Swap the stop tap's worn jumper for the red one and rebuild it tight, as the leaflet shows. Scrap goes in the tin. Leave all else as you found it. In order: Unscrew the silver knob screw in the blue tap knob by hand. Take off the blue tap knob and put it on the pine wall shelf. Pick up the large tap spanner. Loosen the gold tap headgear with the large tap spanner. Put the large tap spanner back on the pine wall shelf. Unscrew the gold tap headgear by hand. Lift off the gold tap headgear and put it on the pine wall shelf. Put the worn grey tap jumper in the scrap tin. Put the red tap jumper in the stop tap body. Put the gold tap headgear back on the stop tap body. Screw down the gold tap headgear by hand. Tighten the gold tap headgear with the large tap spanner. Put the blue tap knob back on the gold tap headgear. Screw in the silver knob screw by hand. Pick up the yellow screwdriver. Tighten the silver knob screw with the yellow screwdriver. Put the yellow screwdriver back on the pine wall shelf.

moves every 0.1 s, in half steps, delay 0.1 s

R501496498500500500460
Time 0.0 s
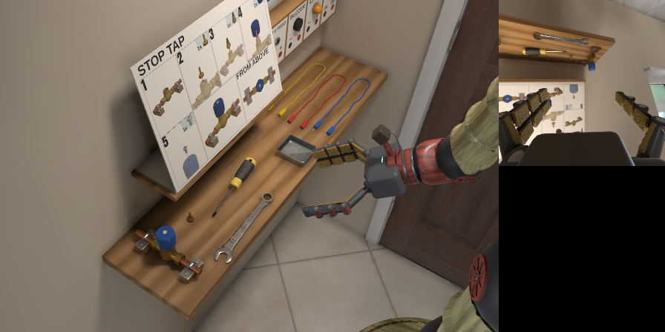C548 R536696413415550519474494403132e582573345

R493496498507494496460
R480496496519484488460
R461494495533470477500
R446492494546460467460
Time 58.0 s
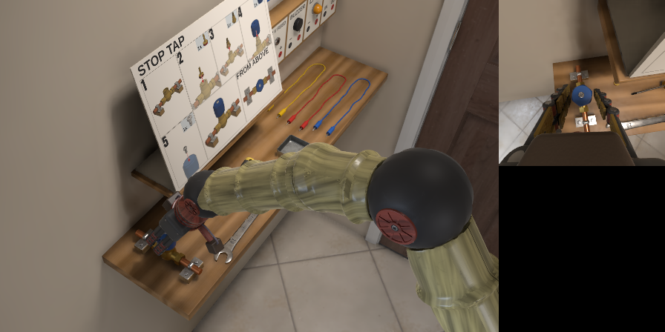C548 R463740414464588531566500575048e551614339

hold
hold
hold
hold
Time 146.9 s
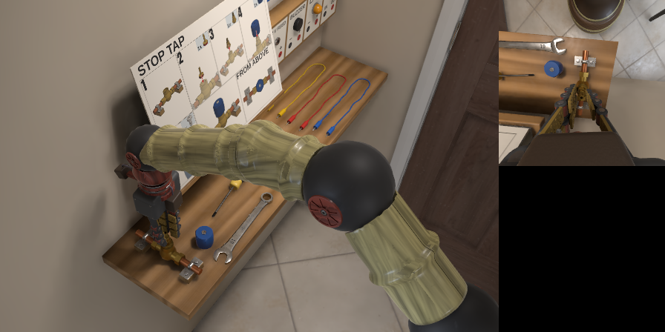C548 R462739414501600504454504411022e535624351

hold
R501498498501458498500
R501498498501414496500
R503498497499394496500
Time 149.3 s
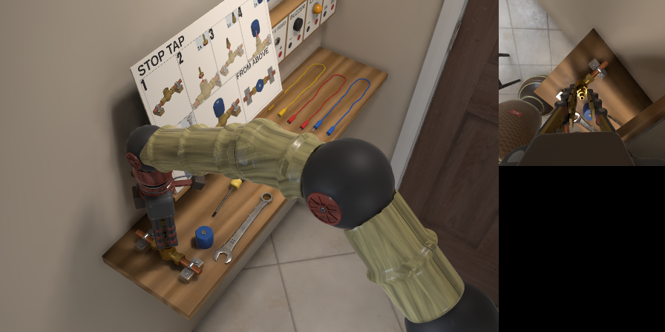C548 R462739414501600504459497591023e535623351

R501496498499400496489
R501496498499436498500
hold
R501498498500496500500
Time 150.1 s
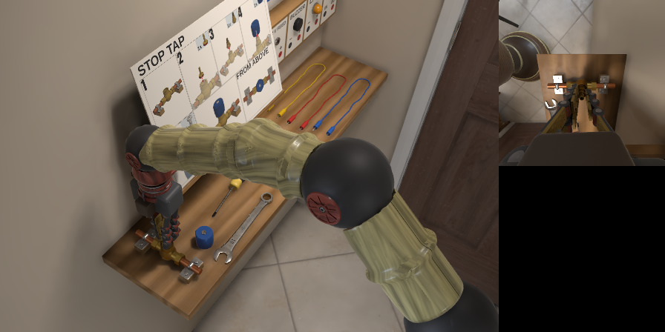C548 R462739414501600504416499554014e534623351

R502496499500508500496
R502496499501544502500
R502496499501582504500
R502498499502602506500
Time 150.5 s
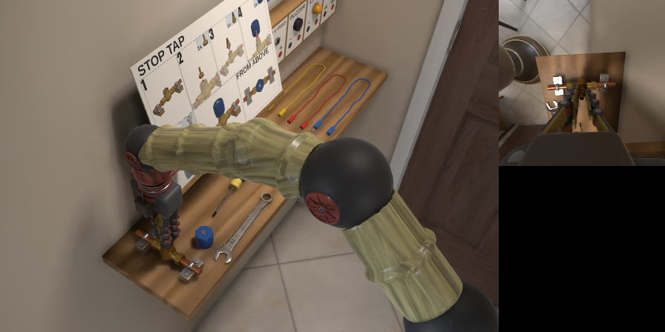C548 R462739414501600504429498570014e534623351

R502498499501606504500
R502498499501606504500
R502498499502606506500
R502498499502606506500
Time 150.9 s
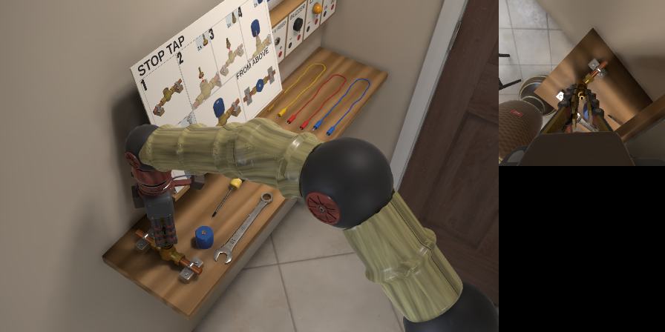C548 R463739414501600504487496599014e534623352

R502498499502606506500
R502498499501606504500
R501498498502606506500
R501498498502606506500
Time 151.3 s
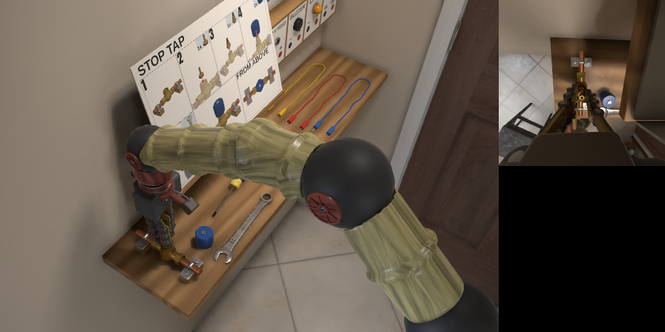C548 R463739414501600504559496580014e534623351

R501498498502606506500
R501498498499606504500
R502498499499608504500
R502498499502608506500
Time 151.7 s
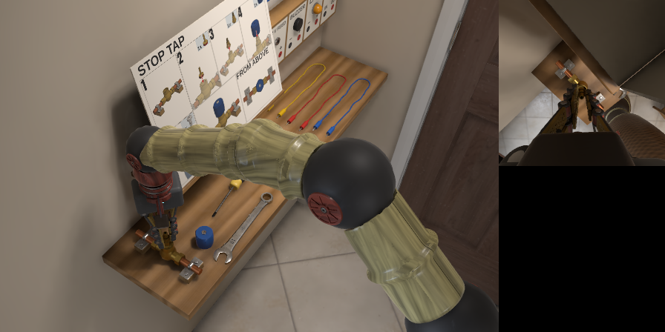C548 R463739414501600504600499507014e534623351

R502498499502606506500
R500498500502606506500
R500498500502606506500
R500498500502606506500
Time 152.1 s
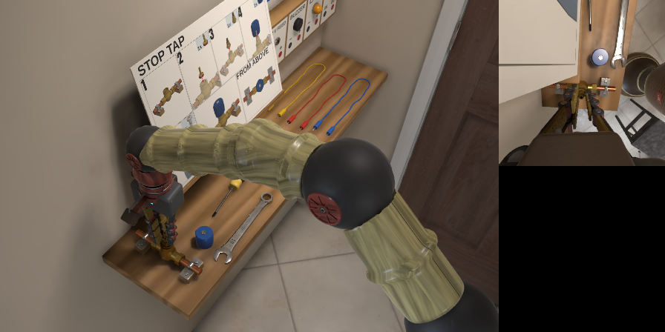C548 R463740414501600504582501443014e534623351

R500498500502606506500
R500498500502606506500
R500498500504606505500
R500498500504608505500
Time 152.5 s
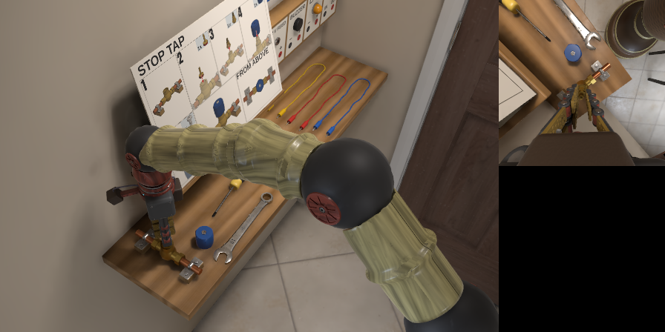C548 R463740414501600504520503402014e534623351

R502498499501600504514
R502498499501564504509
hold
hold
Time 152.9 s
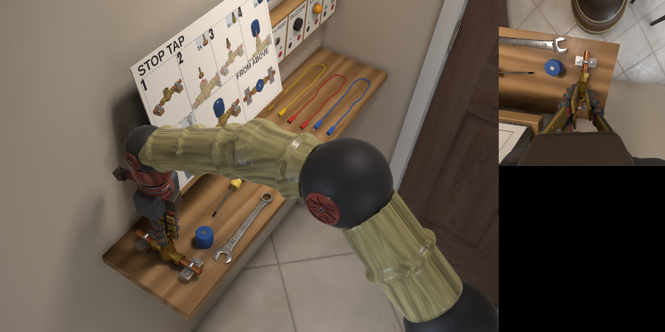C548 R462740414501600504454504411014e534623351

hold
hold
hold
hold
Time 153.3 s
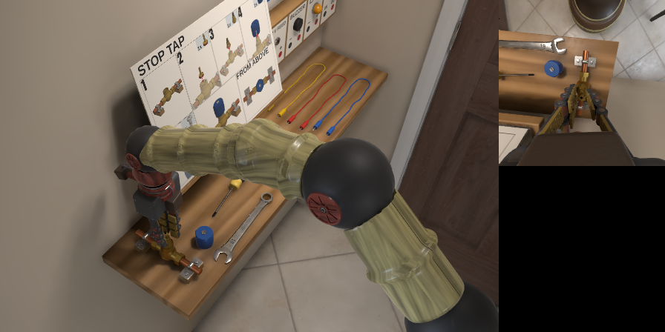C548 R463740414501600504454504411022e535623351

R501498498499458498500
R502498499501416496500
R502498499501396496500
R502494499499394496500
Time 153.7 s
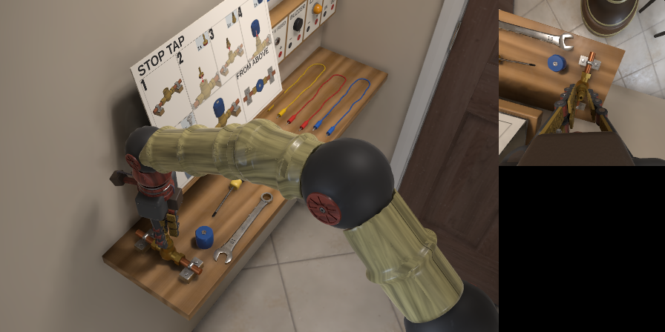C548 R462740414501600505491505401023e534623351

R503494497499394496500
R504496499499394496500
R502498499499392496500
R502498499498392494500
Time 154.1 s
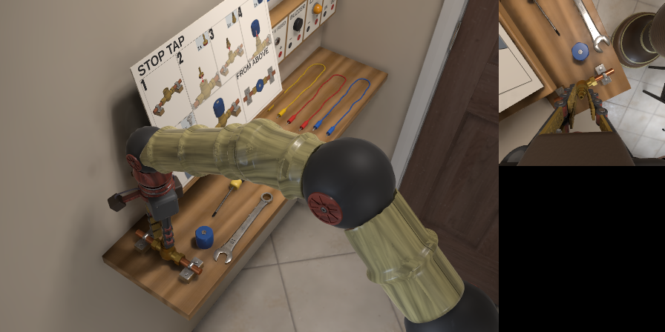C548 R463739414500600504563503422023e535622351

R502498499501394496500
R502496499501394496500
R504496499499394496500
R502496499498394494500
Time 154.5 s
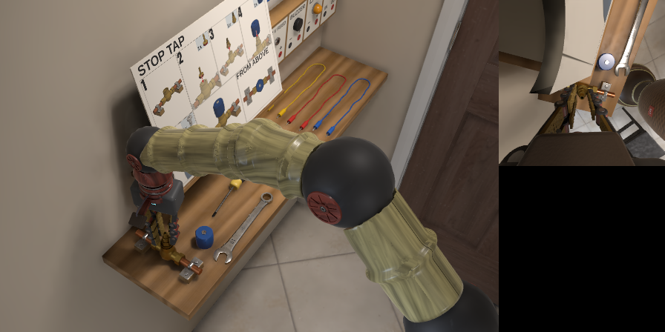C548 R463740414500600505598501479023e535622351

R502498499499394496500
R500496500501394496500
R502496499501394496500
R502496499499394496500
